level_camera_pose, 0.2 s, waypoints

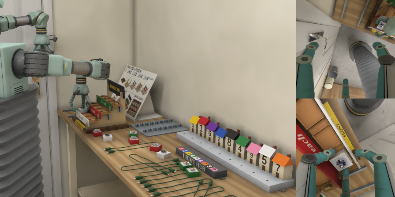R -377 590 2115, -3 100 -2, -83 -2 56, 59, tips 0 -39 146, 31 18 146, -33 20 147. L -603 326 2217, 0 100 0, 97 0 -24, 142, tips 0 82 147, 71 -41 147, -71 -41 147. Base. Camera 666, 0 24 97, 100 -1 0
R406648779497600498417498556059t500500500i500500500m500500500 L349582804500600500597500476142t500500500i500500500m500500500 B500500500

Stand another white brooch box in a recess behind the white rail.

R406640778497600498417498556061t500499500i502501501m499500500 B500499500
